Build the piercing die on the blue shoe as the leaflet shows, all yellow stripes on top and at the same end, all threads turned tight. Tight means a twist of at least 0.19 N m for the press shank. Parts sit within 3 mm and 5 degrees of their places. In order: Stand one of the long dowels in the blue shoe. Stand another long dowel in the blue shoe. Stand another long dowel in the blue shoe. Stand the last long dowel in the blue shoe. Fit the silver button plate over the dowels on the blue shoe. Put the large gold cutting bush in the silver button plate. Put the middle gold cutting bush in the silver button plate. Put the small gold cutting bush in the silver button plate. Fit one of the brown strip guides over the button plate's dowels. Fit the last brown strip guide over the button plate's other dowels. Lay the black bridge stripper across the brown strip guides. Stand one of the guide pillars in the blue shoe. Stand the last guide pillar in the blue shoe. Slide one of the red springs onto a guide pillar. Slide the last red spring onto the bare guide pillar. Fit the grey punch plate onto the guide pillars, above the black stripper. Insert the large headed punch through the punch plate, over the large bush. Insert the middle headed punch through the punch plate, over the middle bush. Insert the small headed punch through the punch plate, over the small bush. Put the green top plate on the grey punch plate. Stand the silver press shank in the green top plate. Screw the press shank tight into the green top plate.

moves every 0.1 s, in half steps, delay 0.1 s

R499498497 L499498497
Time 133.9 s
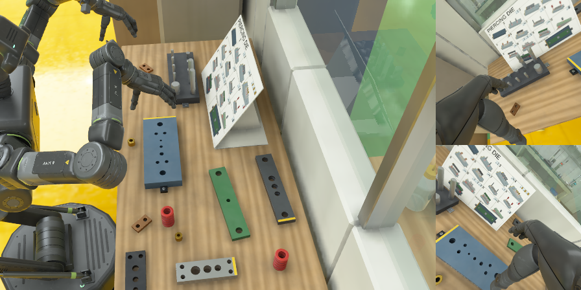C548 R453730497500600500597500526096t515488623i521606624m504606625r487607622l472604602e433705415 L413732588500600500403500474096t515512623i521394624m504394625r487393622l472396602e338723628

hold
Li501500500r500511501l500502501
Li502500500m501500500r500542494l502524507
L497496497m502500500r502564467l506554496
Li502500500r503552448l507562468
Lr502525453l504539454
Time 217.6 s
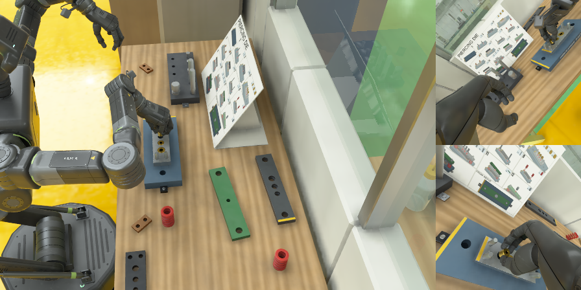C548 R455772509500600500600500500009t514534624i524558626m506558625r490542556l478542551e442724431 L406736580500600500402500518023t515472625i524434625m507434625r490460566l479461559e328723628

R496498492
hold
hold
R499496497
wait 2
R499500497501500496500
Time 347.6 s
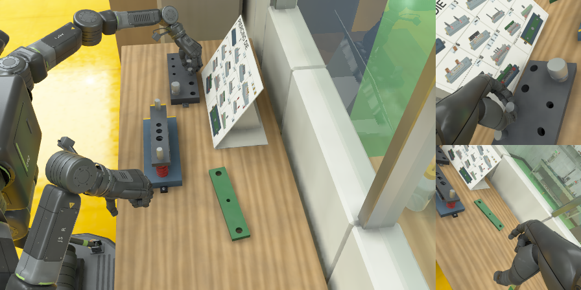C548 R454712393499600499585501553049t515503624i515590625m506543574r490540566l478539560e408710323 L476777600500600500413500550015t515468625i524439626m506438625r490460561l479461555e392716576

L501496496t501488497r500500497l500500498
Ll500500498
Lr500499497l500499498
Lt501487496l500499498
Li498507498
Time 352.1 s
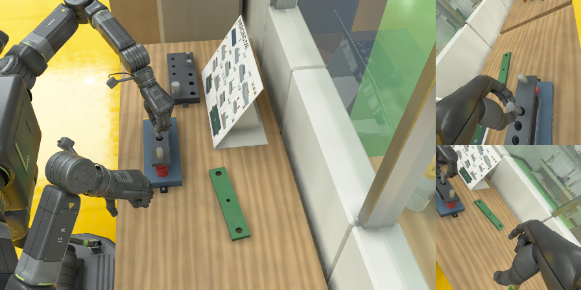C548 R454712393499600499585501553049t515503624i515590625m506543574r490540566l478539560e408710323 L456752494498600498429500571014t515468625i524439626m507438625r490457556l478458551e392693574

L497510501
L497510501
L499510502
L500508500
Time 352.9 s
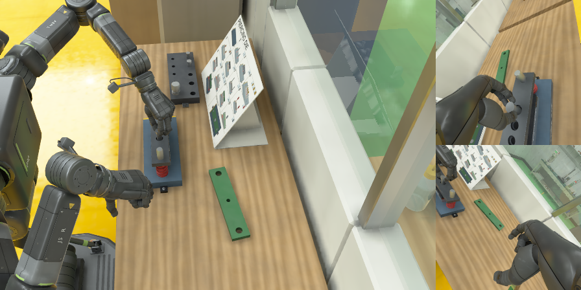C548 R454712393499600499585501553049t515503624i515590625m506543574r490540566l478539560e408710323 L456757494498600498429500571014t515468625i524439626m507438625r490457556l478458551e393695574

L499508502t503485496i498509497m499505499
L499508502
L499510502
L498510499
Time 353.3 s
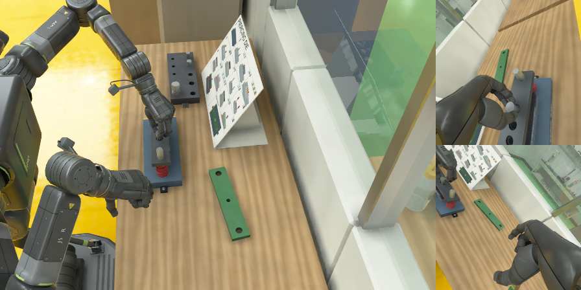C548 R454712393499600499585501553049t515503624i515590625m506543574r490540566l478539560e408710323 L456759495498600498429500571014t516468625i524439626m506438625r490457556l478458551e393696574

L498510499
L497508501
L497508501
hold
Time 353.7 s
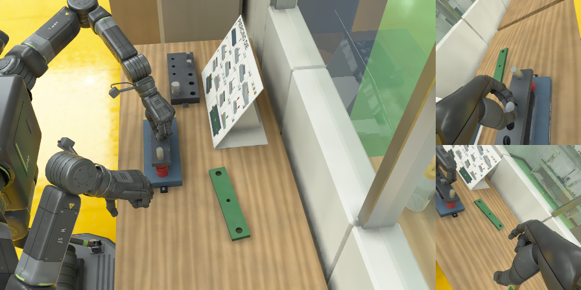C548 R454712393499600499585501553049t515503624i515590625m506543574r490540566l478539560e408710323 L456761495498600498429500571014t516468625i524439626m506438625r490457556l478458551e393697574

hold
hold
L499498502500498500500t501490497i499507498m500504498
Lt500497499i500502499m500501499
Lt500501500i500499500m500499500
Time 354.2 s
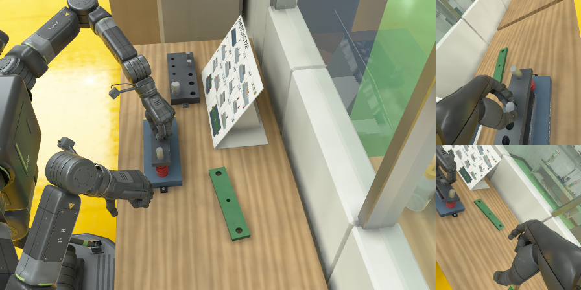C548 R454712393499600499585501553049t515503624i515590625m506543574r490540566l478539560e408710323 L456761495498600498429500570014t516468625i524439626m506438625r490457556l478458551e393697574

L498498499500502500500t500501500i500498500m500498500
L498496499t500502500m500498500
L499492502t500502500i500498500m500497500
L502478511t500506500i500494500m500494500r500502502l500501501e490488503
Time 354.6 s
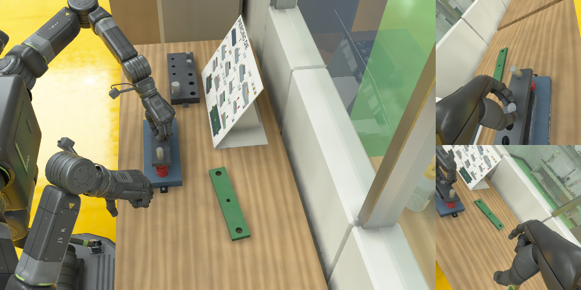C548 R454712393499600499585501553049t515503624i515590625m506543574r490540566l478539560e408710323 L456761494498600498429500571018t515470625i524437626m506436625r490457556l478458551e393697574

L510466525500496500500t500510500i499489500m500489500r500501504l501503503
L522468557500492500500t500510500i499490500r500502507l501502505
L534482589501488498500m500495500
L546498616501486498500r500501503l500500502
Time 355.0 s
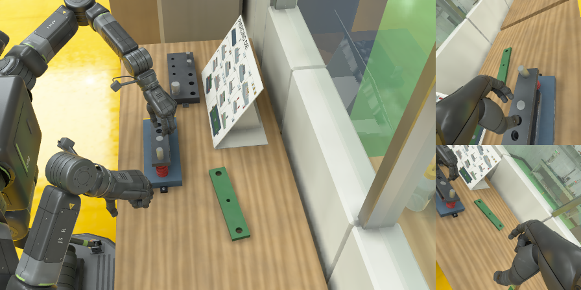C548 R454712393499600500585501553049t515503624i515590625m506543574r490540566l478539560e408710323 L459756502498600498427500568039t515480625i524427626m506425625r490459561l479461555e388696577

L551506626500484500500r500500502l500500502e468518518
L555510628500484500500r500500502e479514512
L554510629503482499500e484514509
L547512631503482499500r500500502l500500502e489516507
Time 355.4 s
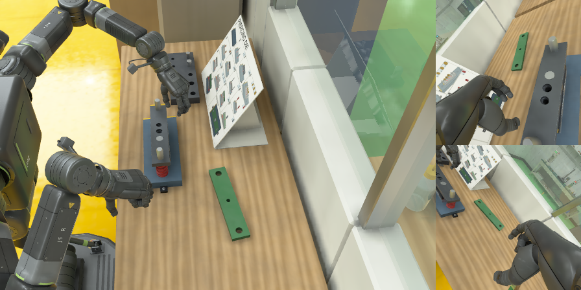C548 R453711393499600499585501553049t515503624i515590625m506543574r490540566l478539560e408710323 L468757524499600497421500561041t515481625i523425626m506425625r490459563l478461557e384699579

L540510633503482499500
L531512634503484499500
L520512634501484498500r500501501
L507512636501484498500l501500501e492514506
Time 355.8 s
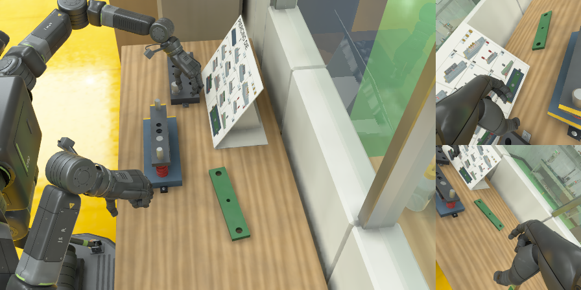C548 R454712393499600499585501553049t515503624i515590625m506543574r490540566l478539560e408710323 L477760555499600498413500549041t515482625i523425626m506425625r490459565l478461559e382704581

L497512639502482501500e490510503
L491510639503482499500e497510503
R498500499 L488512636503484499500e506514500
L488512636503484499500
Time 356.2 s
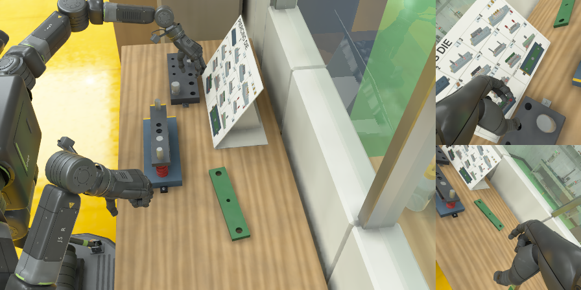C548 R454712393499600499585501553049t515503624i515590625m506543574r490540566l478539560e408710323 L477763583500600499408500539041t515482625i523425626m506425625r490460566l479461560e381707581

L488514629502484501500
L490520607502486501500
L491524584502488501500
L495526551503492499500
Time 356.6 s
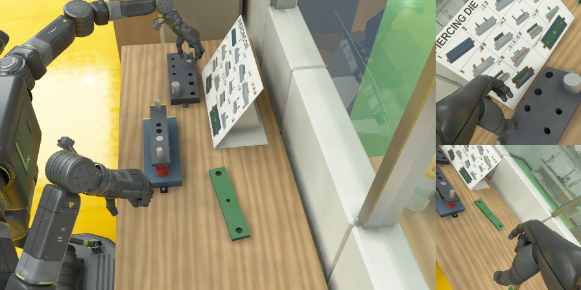C548 R454712393499600499585501553049t515503624i515590625m506543574r490540566l478539560e408710323 L475767608500600499404500529041t515482625i523425626m506425625r490460566l479461560e388711578

L497528527
L499516510
hold
hold
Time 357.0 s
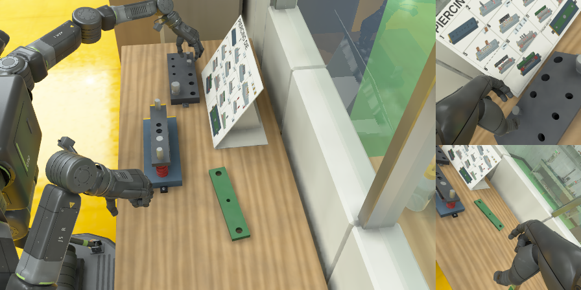C548 R454712393499600499585501553049t515503624i515590625m506543574r490540566l478539560e408710323 L474771614500600500404500527041t515482625i523425626m506425625r490460566l479461560e391714576

L499498497
hold
L499504497500498500500t500493500i500506500m500505500
L498514499
L498522499i500507500m500505500
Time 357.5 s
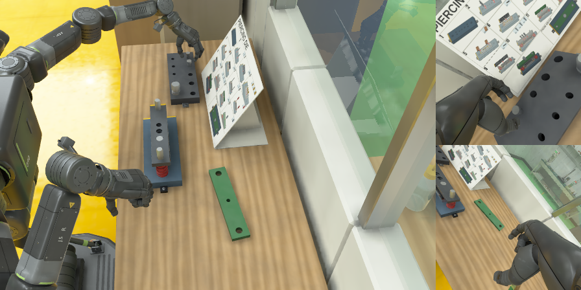C548 R454712393499600499585501553049t515503624i515590625m506543574r490540566l478539560e408710323 L474772613500600500403500526036t515479625i523428626m506427625r490460566l479461560e391715577

L499526497t500494500i500507500m501505500
L499520497t500494500i500507500m501505500
Lt500494499i500507499m500505500
Lt500494499i500507499m500505500
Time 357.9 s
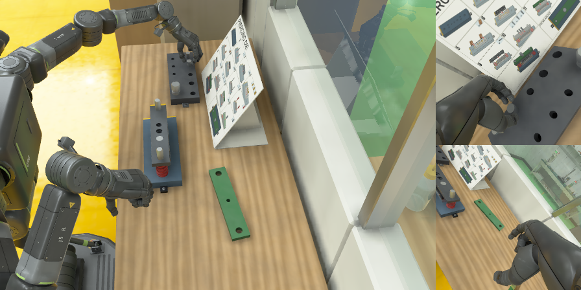C548 R454712393499600499585501553049t515503624i515590625m506543574r490540566l478539560e408710323 L474777613500600500403500526021t515471625i524437626m507434625r490460566l479461560e392717576

Lt500495500i500506500m500505500
Lt500501500i500501500m500505500
Li500499500m500505500
Lt500498499i500501499m500501499
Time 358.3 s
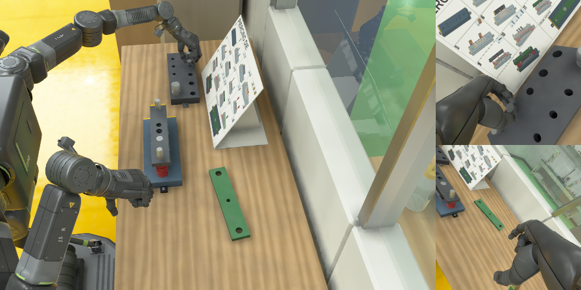C548 R454712393499600499585501553049t515503624i515590625m506543574r490540566l478539560e408710323 L474777613500600500403500526015t515470625i524441626m506439626r490460566l479461560e392717576

Lt500490498i499505499m500501499r500500499l500500499
Lt501485496i499508498m500503498r500500497l500500497
Lt501488497i499506498l501500497
Lt501489497i499507498m499505498r500500497
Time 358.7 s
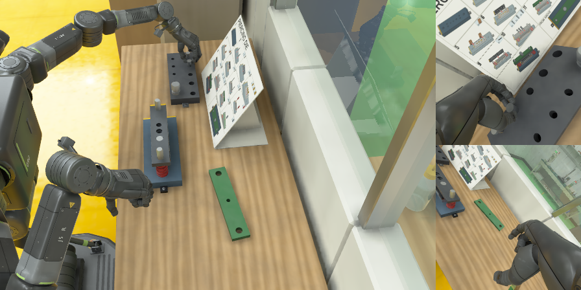C548 R454712393499600499585501553049t515503624i515590625m506543574r490540566l478539560e408710323 L474777613500600500403500526012t515467624i524441626m507439625r490460564l479461558e392717576

Lr500500497l501499497
Lt502489497
Lt502488497m500505498r500500497
Lr500500497l500500498
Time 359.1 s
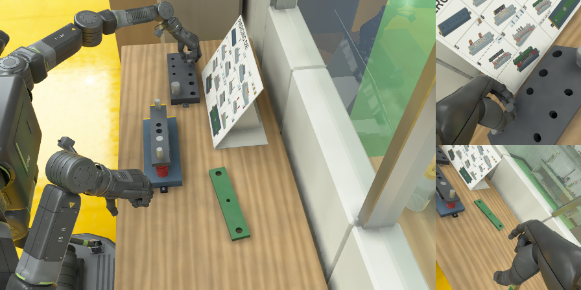C548 R454712393499600499585501553049t515503624i515590625m506543574r490540566l478539560e408710323 L474777613500600500403500526011t515467624i524442626m506440625r490460561l479460555e392717576

L499496497l500500498
Li498507498r500499497l500500498
L499496497t502487496l500499498
Li498508497
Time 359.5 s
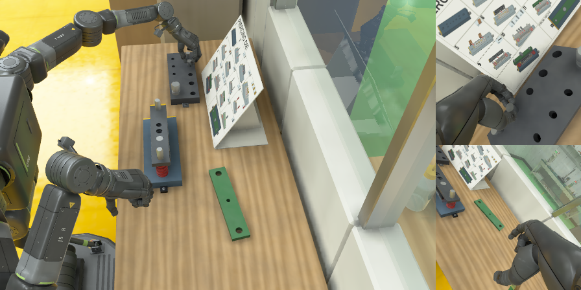C548 R454712393499600499585501553049t515503624i515590625m506543574r490540566l478539560e408710323 L474777613500600500403500526011t515467625i524442626m506440625r490459558l479460552e391717576

Lm500506498r499499499
Ll500499499
L499492497t502486496r499499499
L499472497r500498499
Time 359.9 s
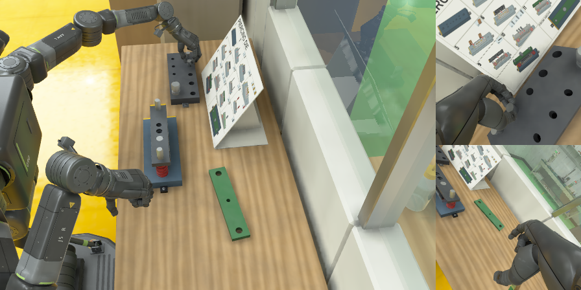C548 R454712393499600499585501553049t515503624i515590625m506543574r490540566l478539560e408710323 L474777613500600500403500526011t515467625i524442626m506440625r490459557l478458551e391717576

L498448493i499509497e490466509
L502430471500504500500t502485495m500506497e474452512
L504424440500508500500e464452519
L508438401500514500500
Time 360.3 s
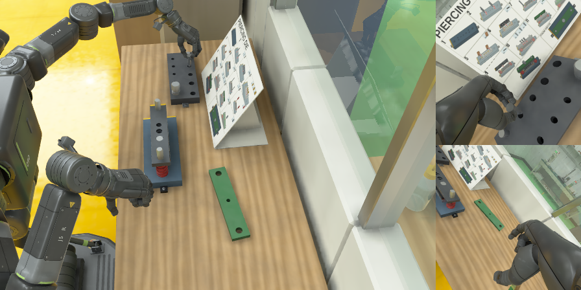C548 R454711393499600499585501553049t515503624i515590625m506543574r490540566l478539560e408710323 L475765608500600500404500528011t515467624i525442626m507440625r490457556l478458551e386709579

L508456376499516502500
L510468364499518502500
L512470358500518500500
Re502500501 L508472357500518500500e496480501
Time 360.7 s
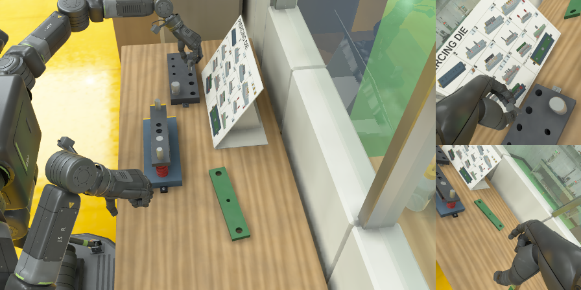C548 R453712393499600499585501553049t515503624i515590625m506543574r490540566l478539560e408710323 L477758581500600500408499540011t515467624i525442626m507440625r490457556l478458551e380705581

L501474360500518500500e503478497
L492474361498518499500e506480496
L482474360498518499500e503484497
L469476366500518500500e499482497
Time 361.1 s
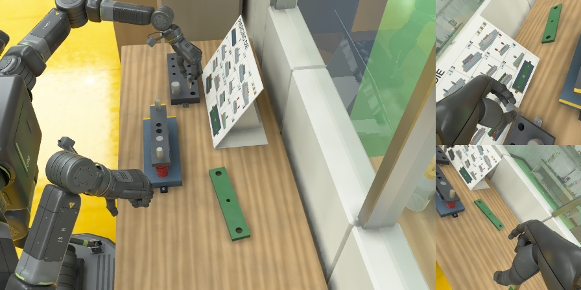C548 R454712393499600499585501553049t515503624i515590625m506543574r490540566l478539560e408710323 L476753553500600501414499551011t515467624i525442626m507440625r490457556l478458551e381701581

L459474369500518500500e501480496
L448474371497518501500e501482496
L443476374497518501500e506482494
L442476376498518499500e512480491
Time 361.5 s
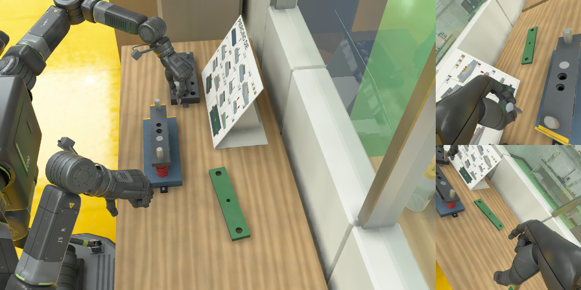C548 R454712393499600499585501553049t515503624i515590625m506543574r490540566l478539560e408710323 L467748526500600500421500561011t515467624i525442626m507440625r490457556l478458551e381697580

L445480381500516500500e522480486
L453490399499514502500t503486495e524480485
L461502418499512502500
L476514449498508499500
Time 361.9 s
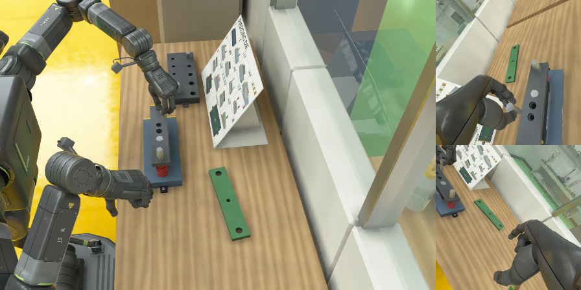C548 R453712393499600499585501553049t515503624i515590625m506543574r490540566l478539560e408710323 L457746505499600501428499569011t515467624i525442626m507440625r490457556l478458551e386693577

L487522472498504499500
L494516492i497509497
hold
hold
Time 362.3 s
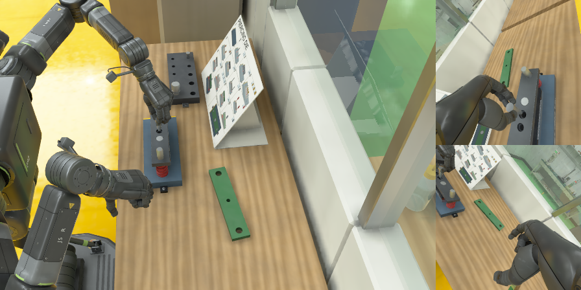C548 R454712393499600499585501553049t515503624i515590625m506543574r490540566l478539560e408710323 L455750501500600500429500570011t515467624i524442626m507440625r490457556l478458551e387693576

L498498499500502500500
hold
L500498500500500500500
hold
L499498502
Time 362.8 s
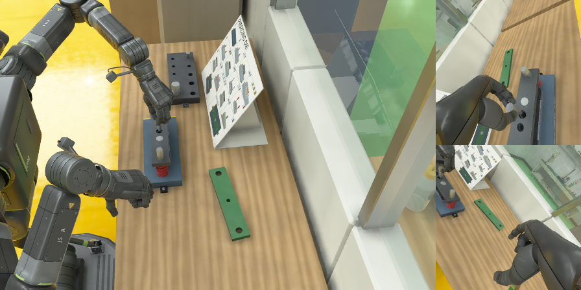C548 R454712393499600499585501553049t515503624i515590625m506543574r490540566l478539560e408710323 L455750501500600500429500571011t515467624i524442626m507440625r490457556l478458551e387693576

L496500505494500498500
L492500510491500497500
L493502513491500497500
L495502507494500498500
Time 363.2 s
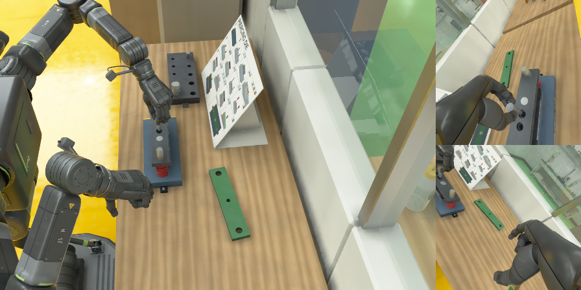C548 R454712393499600499585501553049t515503624i515590625m506543574r490540566l478539560e408710323 L455750502501600495429504570011t515467624i524442626m507440625r490457556l478458551e384696578

L497504501
L498508499
L500510500
L499510502t502486496i498510496
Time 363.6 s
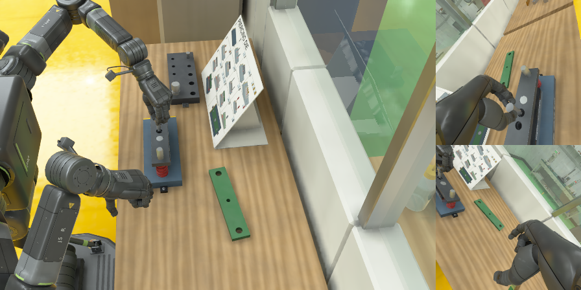C548 R454712393499600499585501553049t515503624i515590625m506543574r490540566l478539560e408710323 L455752502501600494429505570011t515467624i524442626m507440625r490457556l478458551e384697579

L499508502
L498508499
L498508499
L498510499
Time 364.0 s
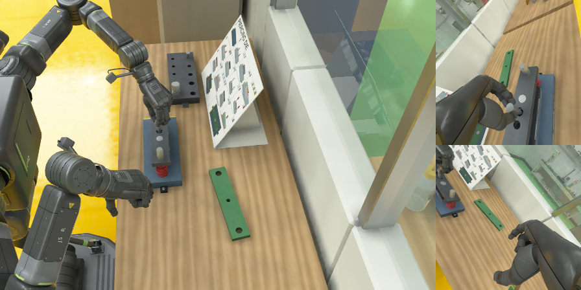C548 R453712393499600499585501553049t515503624i515590625m506543574r490540566l478539560e408710323 L455754502502600494429505570011t515468624i523443625m507440625r490457556l478458551e384697579

L499510502
L500510500
L500508500
L498508499
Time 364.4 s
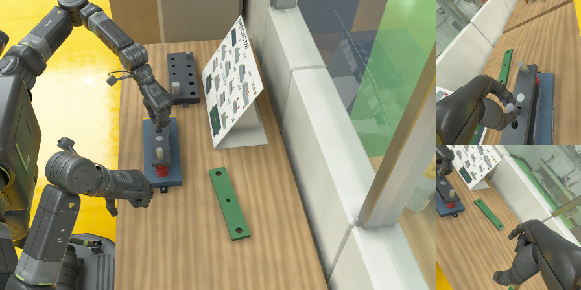C548 R454712393499600499585501553049t515503624i515590625m506543574r490540566l478539560e408710323 L455756502501600494429505570011t515468624i523443625m507440625r490457556l478458551e384698579

L497510501
L499510502
L500510500
L500510500
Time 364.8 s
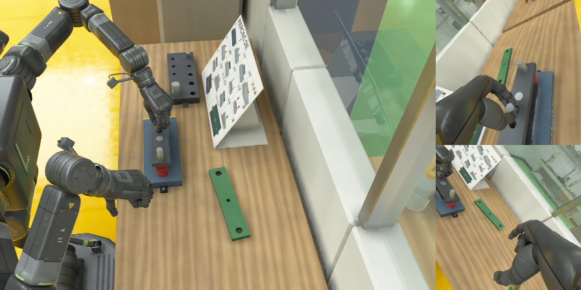C548 R453712393499600499585501553049t515503624i515590625m506543574r490540566l478539560e408710323 L455759502502600494429505570011t515468624i523443625m507440625r490457556l478458551e385699579

L498510499e500494500
L497508501
L499506502
hold
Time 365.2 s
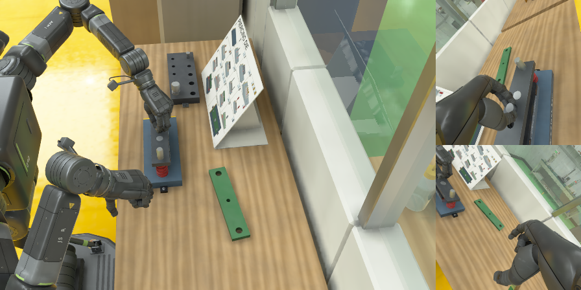C548 R454712393499600499585501553049t515503624i515590625m506543574r490540566l478539560e408710323 L455761502502600494429505570011t515468624i523443625m507440625r490457556l478458551e385699579

hold
L498498499
Lt503485496m499505499
hold
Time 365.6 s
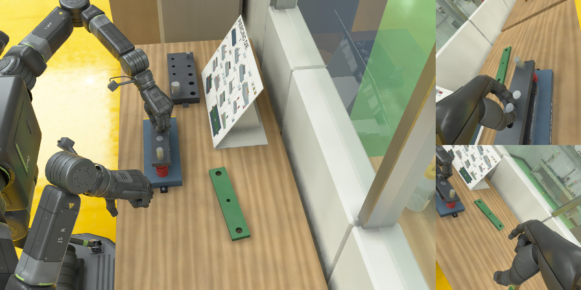C548 R454712393499600499585501553049t515503624i515590625m506543574r490540566l478539560e408710323 L455761502501600494429505570011t515468624i523443625m507440625r490457556l478458551e385699579

hold
hold
L499498502
L499500502
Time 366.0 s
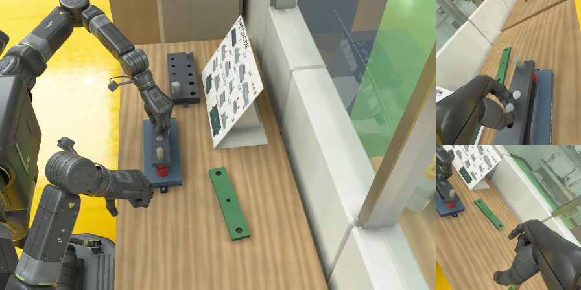C548 R454712393499600499585501553049t515503624i515590625m506543574r490540566l478539560e408710323 L455761502502600495429505570011t515467625i523442625m506440626r490457556l478458551e385699579

hold
hold
hold
L497498501500498500500t501492498i499506498m500503499
L497498501500496500500t500499500i500501500m500501500
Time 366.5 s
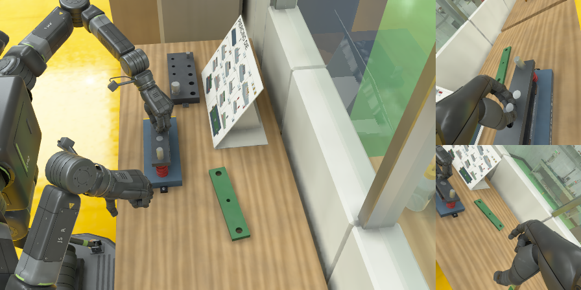C548 R454712393499600499585501553049t515503624i515590625m506543574r490540566l478539560e408710323 L455761503502600494429505570011t515468625i524442625m506440626r490457556l478458551e385699579

L497498501500498500500t500501500i500499500m500499500
L499498502500502500500t500501500i500498500m500498500
Lt500502500i500498500m500498500
L499494502t500503500i500497500m500497500
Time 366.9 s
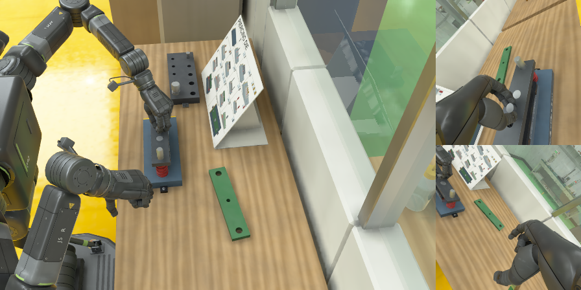C548 R453712393499600499585501553049t515503624i515590625m506543574r490540566l478539560e408710323 L455761503502600494429505570016t515470625i524440626m506438626r490457556l478458551e385699579

L497478509500498500500t500507499i500491499m500493499r500501502l500501501
L496460524500494500500t500511499i500487499m500488499r500502506l500502505
L495446551500488500500t500508500i500489500m500490500r500501505l500501504
L494440578500480500500t500505500r500501503l501502504
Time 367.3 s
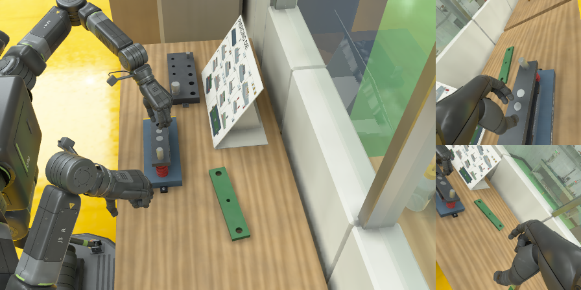C548 R454712393499600500585501553049t515503624i515590625m506543574r490540566l478539560e408710323 L454755508502600495426505567036t515479624i524428625m506427625r490459561l478460554e380698581

L493442604502474501500m500499500r500500502l501501504
L493454621502472501500r500500502l501501504
L494470631501470503500r500500502e426520516
L495484634501470503500r500500502e432520512
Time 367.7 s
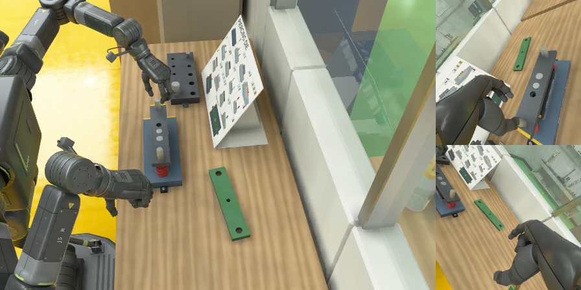C548 R453712393499600500585501553049t515503624i515590625m506543574r490540566l478539560e408710323 L453745531502600495414504551039t515480624i524426626m506426625r490459563l479461559e364702585

L497494635502470501500r500500502l500500501
L498500637504470501500
L501504636503470503500
L508510634503470503500r500501501
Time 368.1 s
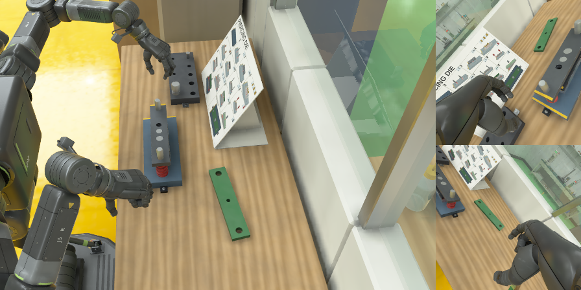C548 R453711393499600499585501553049t515503624i515590625m506543574r490540566l478539560e408710323 L452745559502600497405503532039t515480624i524426626m506426625r490459565l479461559e354707586

L515518632502470501500
L524524631502470501500
L534530626502470501500
L542538621504468501500e544484494
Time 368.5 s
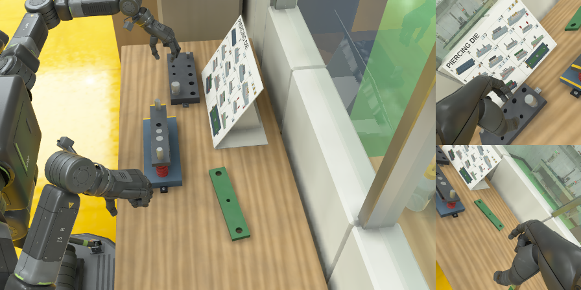C548 R453711393499600499585501553049t515503624i515590625m506543574r490540566l478539560e408710323 L456750586501600497401502511039t515480624i524426626m506426625r490460566l479461560e355707586

L547546619504468501500e557482495
L548548615504470501500e569486491
L546554610504470501500e579494488
L544556603502472501500
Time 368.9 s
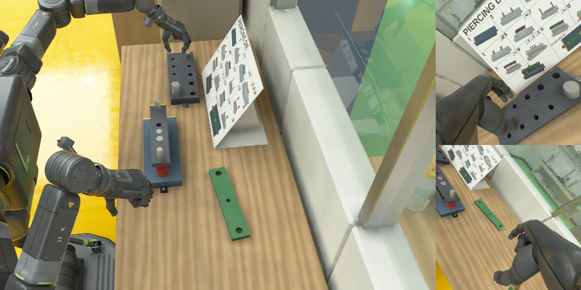C548 R453712393499600499585501553049t515503624i515590625m506543574r490540566l478539560e408710323 L465760610500600498401500490039t515480624i524426626m506426625r490460566l479461560e369705585

L538552585502476501500
L529546568503482499500
L521534543503486499500
L512526526503492499500
